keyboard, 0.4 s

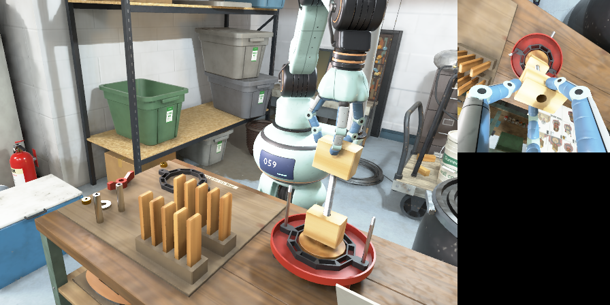R 225 244 646, -1 100 1, 77 1 -64, 47, tips 0 -31 146, 27 15 149, -28 15 149. Base. Camera 549, 2 39 92, 100 -4 0

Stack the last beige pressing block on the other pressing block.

> f30 w2 k3 l3 x15
